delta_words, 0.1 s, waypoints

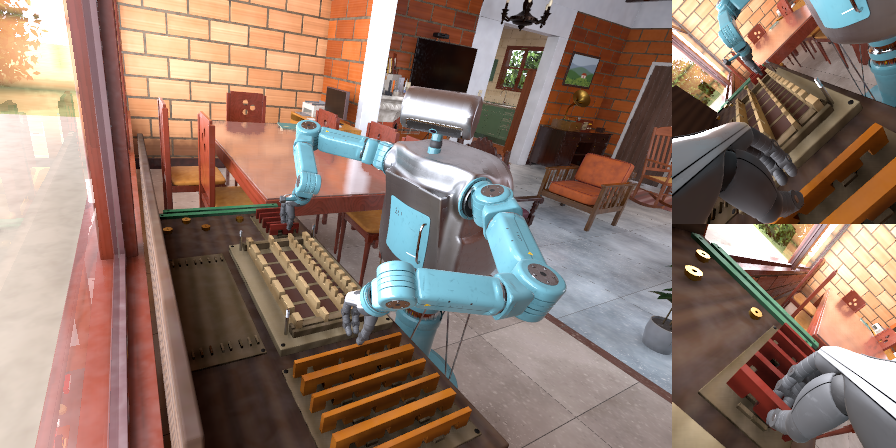R -103 559 1216, 0 100 0, -46 0 89, 5, tips 15 37 124, 24 58 125, 6 57 125. L 113 530 637, 0 100 0, 46 0 -89, 16, tips 15 -31 124, 24 -62 125, 7 -63 125. Base. Camera 586, 5 40 92, 99 -13 0

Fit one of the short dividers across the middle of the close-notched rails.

R up 30 near 6 tipaway 0 close 5t501511496i499495498m500494497 L right 0 tipaway 0 open 1t500500500i499499500m500500499 B500500500
